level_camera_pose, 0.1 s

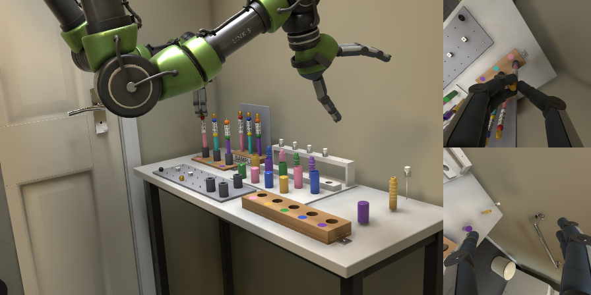R 267 116 927, 78 58 26, 61 -79 -5, 126, tips 0 -75 146, 12 74 147, -12 74 147. L -82 249 1555, 0 100 0, 13 0 99, 0, tips 0 7 144, 12 -9 146, -12 -6 145. Base. Camera 416, -2 24 97, 100 7 0
R567529482578558526561421495126t500500500i500500500m500500500 L479562639500600500513500599000t500500500i500500500m500500500 B500500500

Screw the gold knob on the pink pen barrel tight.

L479562639500600500519500598000t500490495i500509496m500505498
